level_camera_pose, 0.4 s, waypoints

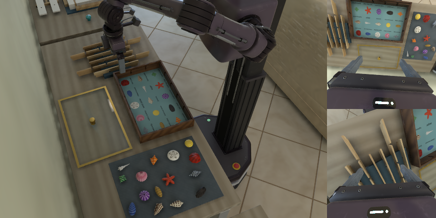R -220 1108 1327, 12 95 -28, 7 -29 -96, 110. L -170 846 905, 0 100 0, 37 0 -93, 110. Base. Camera 1198, 0 79 62, 100 0 0
R445777582512595472507471404110 L458712476500600500537500407110 B500500500

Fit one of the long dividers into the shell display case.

R438780559506600493533491406110 L458711476
